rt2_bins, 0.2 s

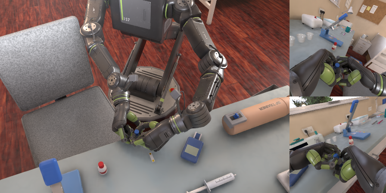R 663 284 15, 22 81 -55, 97 -16 16, 6, tips 18 34 105, 18 65 108, 6 45 62, -10 43 56, -22 41 51. L 663 264 39, -4 -85 -53, -100 7 -3, 2, tips 18 -34 106, 19 -57 107, 6 -45 63, -10 -42 56, -22 -42 51. Camera 1031 474 720, -59 -27 -76, -41 91 -1

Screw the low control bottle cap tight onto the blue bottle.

0 128 128 128 128 128 128 255 128 128 128 128 128 128 128 128 128 128 128 128 128 128 128 127 127 128 127 129 106 255 128 128 128 128 128 128 128 128 128 128 128 128 128 128 128
